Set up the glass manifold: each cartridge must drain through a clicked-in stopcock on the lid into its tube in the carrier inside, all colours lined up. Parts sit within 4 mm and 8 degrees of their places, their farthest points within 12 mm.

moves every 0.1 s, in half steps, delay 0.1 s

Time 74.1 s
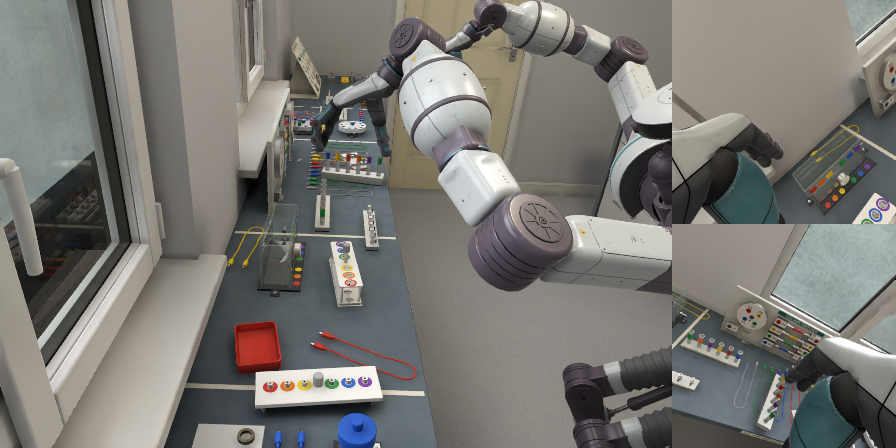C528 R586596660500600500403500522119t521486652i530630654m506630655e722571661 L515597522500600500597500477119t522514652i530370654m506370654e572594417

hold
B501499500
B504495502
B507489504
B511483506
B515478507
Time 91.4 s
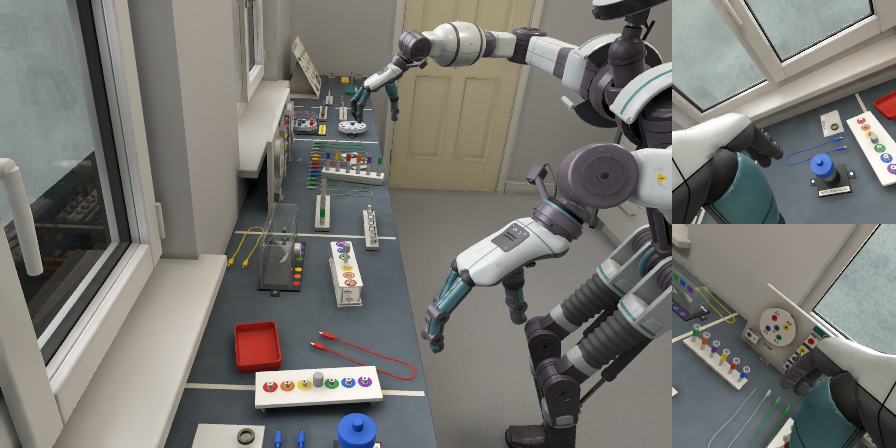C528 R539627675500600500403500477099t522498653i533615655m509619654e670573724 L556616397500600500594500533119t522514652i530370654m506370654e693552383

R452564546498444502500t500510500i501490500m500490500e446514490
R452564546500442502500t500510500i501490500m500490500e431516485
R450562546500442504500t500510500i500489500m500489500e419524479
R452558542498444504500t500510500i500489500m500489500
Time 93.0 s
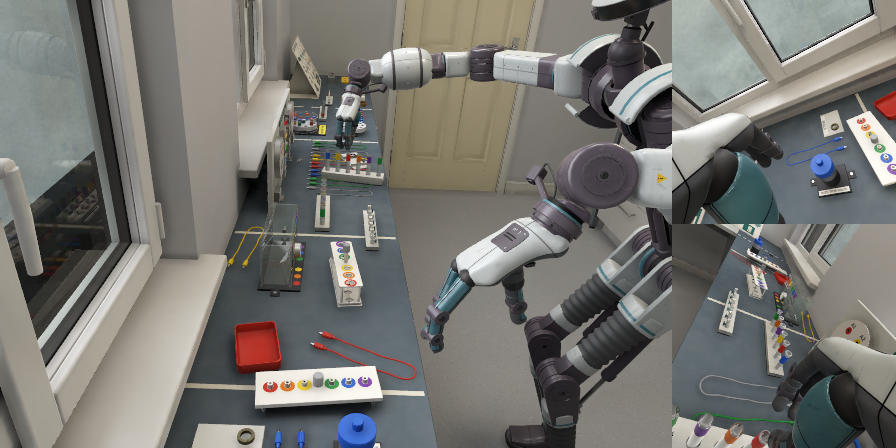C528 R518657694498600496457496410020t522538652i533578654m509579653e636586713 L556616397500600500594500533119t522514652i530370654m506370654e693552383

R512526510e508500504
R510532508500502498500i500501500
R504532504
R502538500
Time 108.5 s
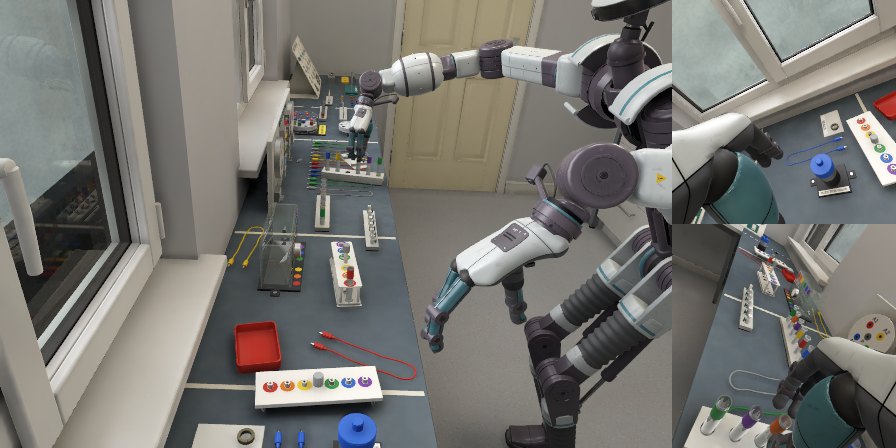C528 R530667693499600496456496410029t521533653i534582655m509582655e645584717 L556616397500600500594500533119t522514652i530370654m506370654e693552383

R500506500
hold
Rt500502500i500498500m500498500
Rt500505500i500495500m500495500
Ri500495500m500495500
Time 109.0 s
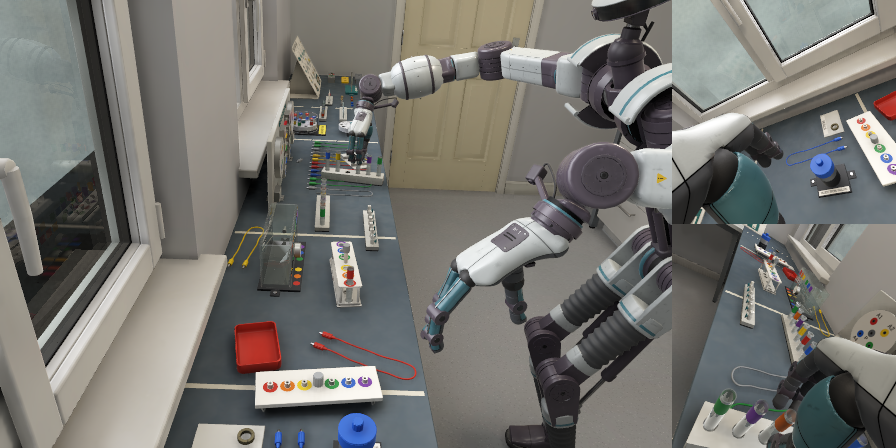C528 R530670694498600496456496410028t522534653i534582655m509582655e644585717 L556616397500600500594500533119t522514652i530370654m506370654e693552383

Rt500504500i500495500m500495500
Rt500504500i500495500m500495500
Rt500504500i500495500m500495500
Rt500504500i500494500m500495500
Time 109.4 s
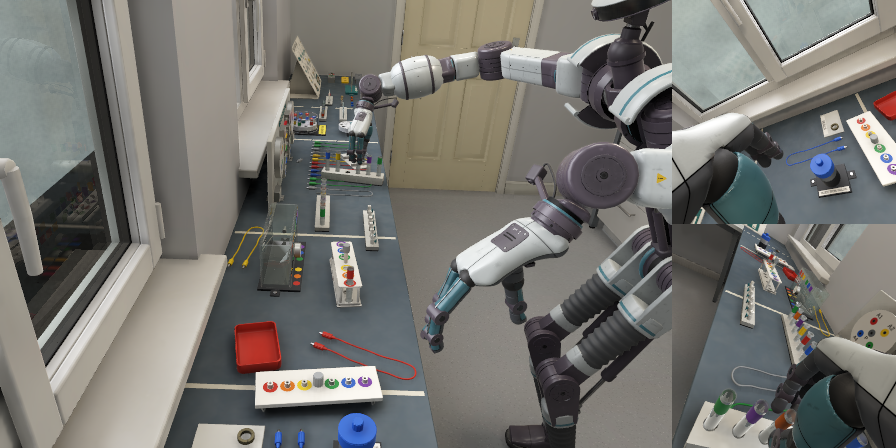C528 R530670694498600496456496410016t522539653i534575655m509575655e644585717 L556616397500600500594500533119t522514652i530370654m506370654e693552383

Rt500504500i500494500m500495500
Rt499504500i500494500m500495500
Rt499500500m500499500
Rt500505498i499498498m500498498
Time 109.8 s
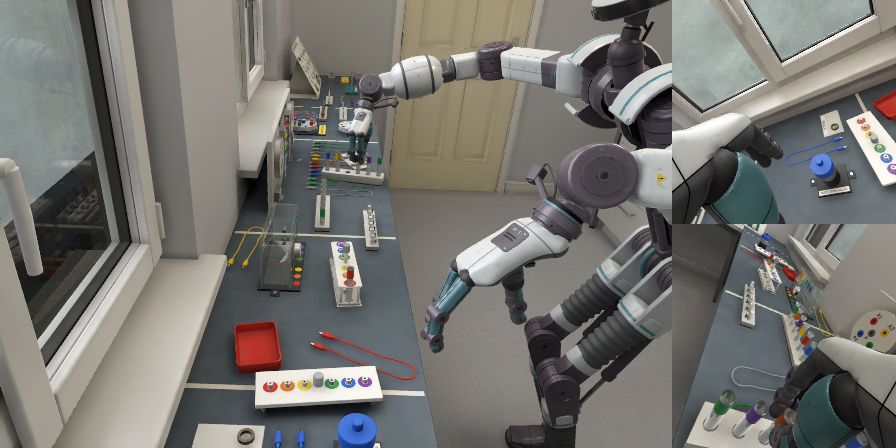C528 R530670694498600496456496410007t522542654i534569655m509570655e644585717 L556616397500600500594500533119t522514652i530370654m506370654e693552383

Rt501511497i498497498m500496497
Rt502515496i498496498m500494497
Rt501513496i499495498
Rt501511496
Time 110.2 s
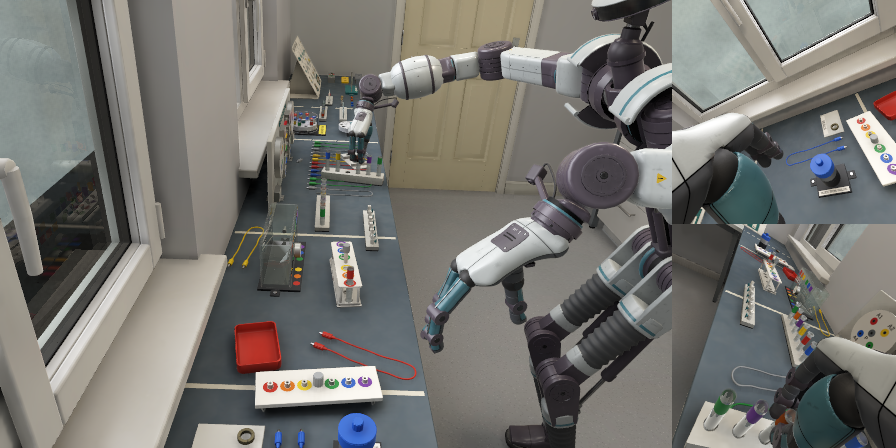C528 R530670694498600496456496410005t522544653i534568654m509570654e644585717 L556616397500600500594500533119t522514652i530370654m506370654e693552383

hold
hold
R500484500e504486502
R500464500500502500500
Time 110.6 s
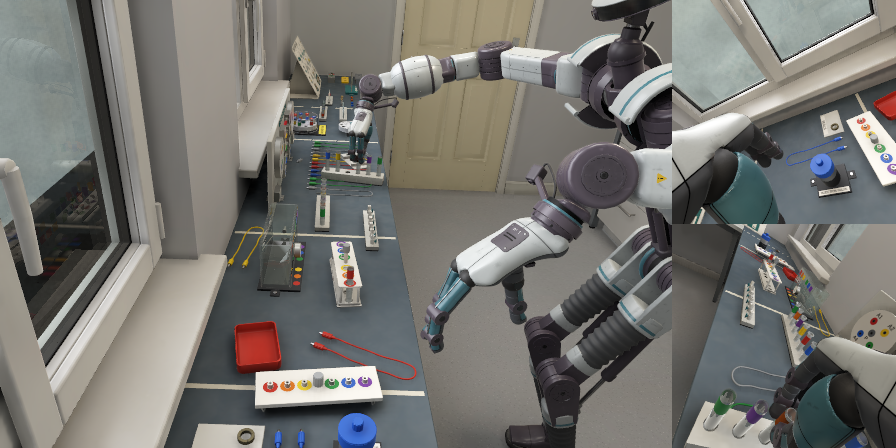C528 R530670694498600496456496410004t522545653i534568654m509570654e644585717 L556616397500600500594500533119t522514652i530370654m506370654e693552383

R500444500500504500500
R500438494500506500500
R497422474500512500500
R496412448500518500500e522466509
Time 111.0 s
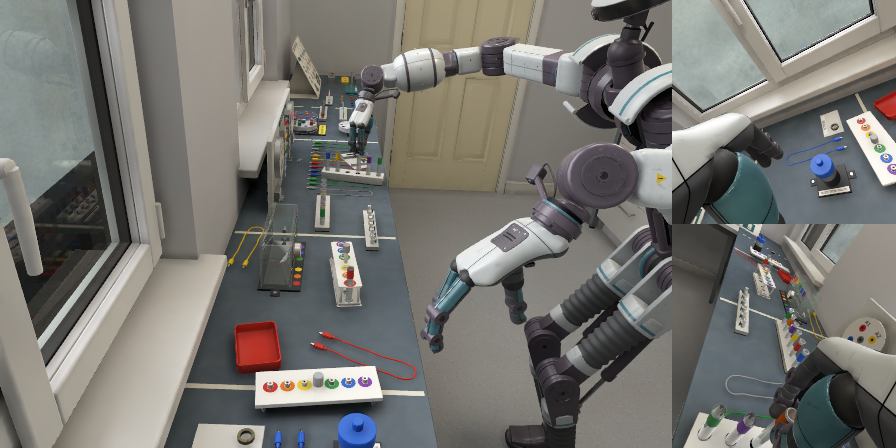C528 R530660693498600496454496411004t522545653i534568654m509570654e647581718 L556616397500600500594500533119t522514652i530370654m506370654e693552383

R495418414500522500500e520464507
R493434386500524500500e510472504
R493458370500524500500e498482500
R491472366500524500500e488484496
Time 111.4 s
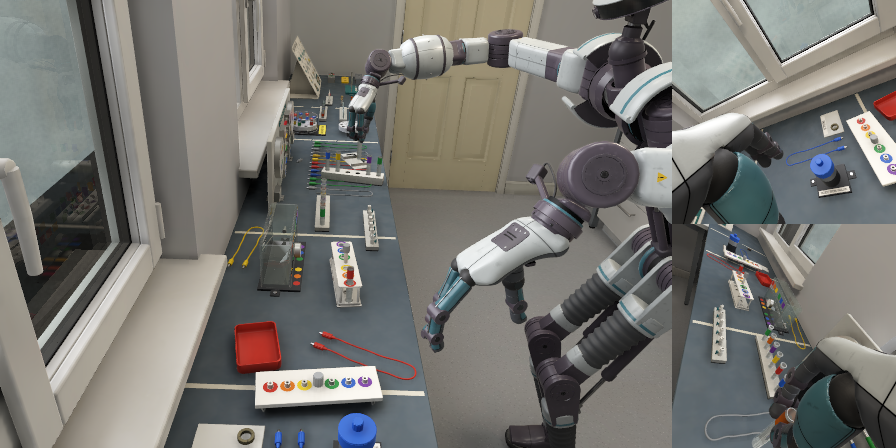C528 R528643677498600497441496419004t522545653i534568654m509570654e651574720 L556616397500600500594500533119t522514652i530370654m506370654e693552383

R489486364498524500500e474484491
R489494364498524500500e459484486
R490498362500524500500e449482480
R492500360500524502500e443482476
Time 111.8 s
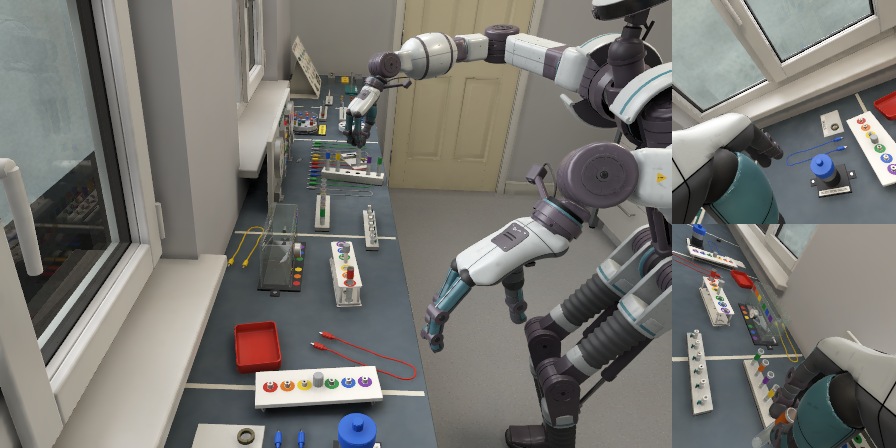C528 R526639648498600497428497431004t522545652i534568654m509570654e645571718 L556616397500600500594500533119t522514652i530370654m506370654e693552383

R490496360500524502500e429480467
R490500362500524500500e418486459
R488498362500524502500e414488451
R488496362498524502500e410492444
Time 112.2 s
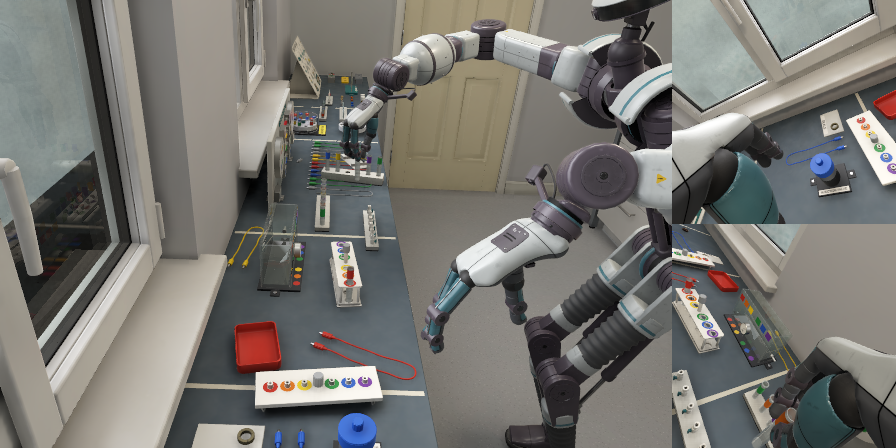C528 R524639619498600499417497444004t522545652i534568654m509570654e630567711 L556616397500600500594500533119t522514652i530370654m506370654e693552383

R490498362498524502500e405496436
R492504362500524500500e399502424
R488494362500524502500e398500412
R490496360500524502500e398502400
